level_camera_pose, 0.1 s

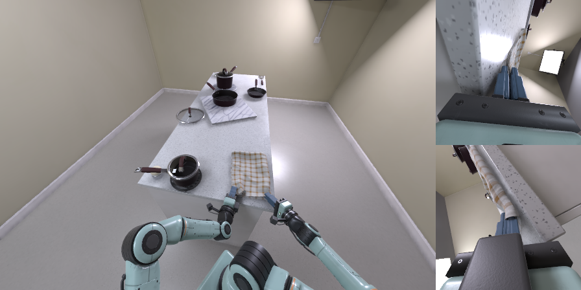R 255 702 354, -40 31 86, 0 94 -34, 3. L 85 706 390, 32 21 92, 8 -98 20, 7. Camera 1623, 0 69 72, 100 0 0
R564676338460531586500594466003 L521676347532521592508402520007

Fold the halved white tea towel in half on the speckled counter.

R564675338460532586483589458000 L521677347532522592508402520000
